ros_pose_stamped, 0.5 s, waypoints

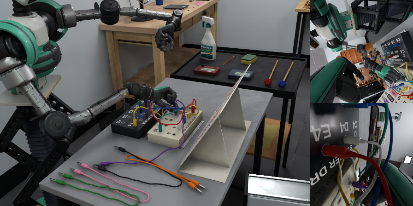R 586 -10 876, 76 -23 -61, 29 96 0, 10, tips 15 29 124, 15 64 125, 6 44 75, -10 40 66, -21 39 59. L 562 202 1074, 26 -86 -43, 95 30 -1, 8, tips 15 -30 124, 15 -63 125, 6 -43 74, -10 -40 66, -22 -39 59. Base. Camera 580 -1249 1550, -6 89 -46, 100 3 -7
right_pose: {position: {x: 0.5856, y: -0.0097, z: 0.8764}, orientation: {x: 0.130, y: 0.887, z: -0.067, w: 0.439}}
right_gripper: {position: 0.0101}
right_thumb: {thumb_x: 0.0146, thumb_y: 0.0289, thumb_z: 0.1245}
right_index: {index_x: 0.0154, index_y: 0.0644, index_z: 0.1254}
right_middle: {middle_x: 0.0059, middle_y: 0.0437, middle_z: 0.0746}
right_ring: {ring_x: -0.0097, ring_y: 0.0404, ring_z: 0.0659}
right_little: {little_x: -0.0212, little_y: 0.0392, little_z: 0.0593}
left_pose: {position: {x: 0.5625, y: 0.2023, z: 1.0744}, orientation: {x: 0.499, y: 0.683, z: -0.320, w: 0.427}}
left_gripper: {position: 0.0084}
left_thumb: {thumb_x: 0.0153, thumb_y: -0.0299, thumb_z: 0.1241}
left_index: {index_x: 0.0152, index_y: -0.0633, index_z: 0.1254}
left_middle: {middle_x: 0.0063, middle_y: -0.0433, middle_z: 0.0741}
left_ring: {ring_x: -0.0099, ring_y: -0.0404, ring_z: 0.0658}
left_little: {little_x: -0.0215, little_y: -0.0388, little_z: 0.0594}
base: {forward: 0.0000, left: 0.0000, turn_left: 0.000}

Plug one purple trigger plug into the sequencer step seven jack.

right_pose: {position: {x: 0.5846, y: -0.0094, z: 0.8760}, orientation: {x: 0.126, y: 0.887, z: -0.064, w: 0.440}}
right_gripper: {position: 0.0013}
right_thumb: {thumb_x: 0.0156, thumb_y: 0.0339, thumb_z: 0.1230}
right_index: {index_x: 0.0159, index_y: 0.0593, index_z: 0.1239}
right_middle: {middle_x: 0.0065, middle_y: 0.0431, middle_z: 0.0741}
right_ring: {ring_x: -0.0097, ring_y: 0.0406, ring_z: 0.0660}
right_little: {little_x: -0.0207, little_y: 0.0395, little_z: 0.0592}
left_pose: {position: {x: 0.5625, y: 0.2022, z: 1.0744}, orientation: {x: 0.497, y: 0.683, z: -0.323, w: 0.426}}
left_gripper: {position: 0.0085}
left_thumb: {thumb_x: 0.0151, thumb_y: -0.0294, thumb_z: 0.1245}
left_index: {index_x: 0.0152, index_y: -0.0631, index_z: 0.1259}
left_middle: {middle_x: 0.0062, middle_y: -0.0434, middle_z: 0.0740}
left_ring: {ring_x: -0.0099, ring_y: -0.0403, ring_z: 0.0652}
left_little: {little_x: -0.0210, little_y: -0.0395, little_z: 0.0588}
base: {forward: -0.0002, left: -0.0002, turn_left: 0.000}
